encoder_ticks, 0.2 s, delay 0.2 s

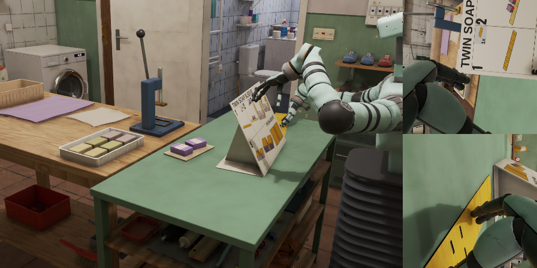R joints 34 59 -14 72 134 -88 -96, 550 -371 871, 56 18 -81, -27 96 3, 81, tips 13 -11 103, 17 90 104, 3 90 105. L joints 65 86 -20 128 112 -115 59, 449 312 1154, 19 43 -88, -91 41 0, 81, tips 13 10 103, 18 -89 104, 3 -89 105. Torso joints 233. Base. Camera 78 1581 1504, 41 -85 -34, -89 -44 3
2437,2714,1884,2863,3575,1042,961,81,13,-11,103,17,90,104,3,90,105,2786,3030,1821,3505,3318,736,2720,81,13,10,103,18,-89,104,3,-89,105,233,0,0,2048

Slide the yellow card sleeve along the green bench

2357,2778,1876,3000,3673,946,972,81,15,-10,104,19,88,105,3,90,105,2789,3029,1819,3504,3320,734,2721,81,13,10,103,18,-89,104,3,-89,105,232,0,0,2048
